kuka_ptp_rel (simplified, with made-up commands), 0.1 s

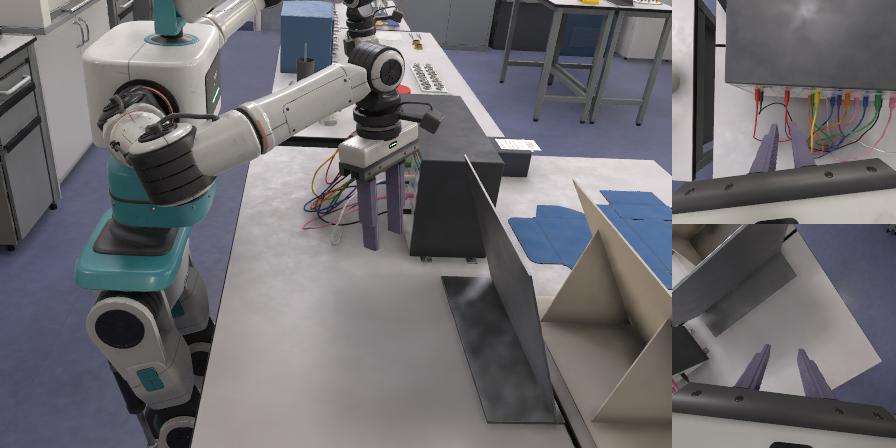R joints 120 68 -99 100 -80 100 -104, 452 -381 1106, 13 0 -99, -68 -73 -9, 50. L joints 125 52 -109 102 104 -89 58, 483 275 1099, 18 3 -98, 19 -98 1, 21. Torso joints 384. Base. Camera 323 -1235 1593, 6 87 -48, 100 -3 5

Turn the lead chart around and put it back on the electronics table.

R: PTP_REL {A1 -0.18, A2 -2.83, A3 0.58, A4 -3.75, A5 -0.07, A6 -0.86, A7 5.09}
L: PTP_REL {A1 1.23, A2 -0.30, A3 0.57, A4 -0.58, A5 1.46, A6 -2.15, A7 3.51}
L: GRIP(29.8)
